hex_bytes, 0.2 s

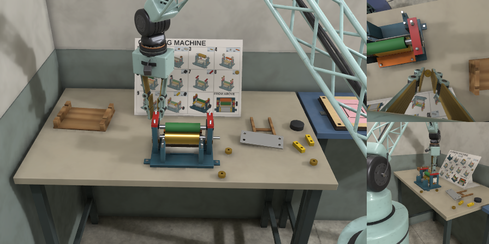R -94 723 1165, 0 100 0, -94 0 33, 23. Base. Camera 1627, 0 55 84, 100 -1 0

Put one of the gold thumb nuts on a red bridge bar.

91C8C95CF8007FD4D7EA3800800800
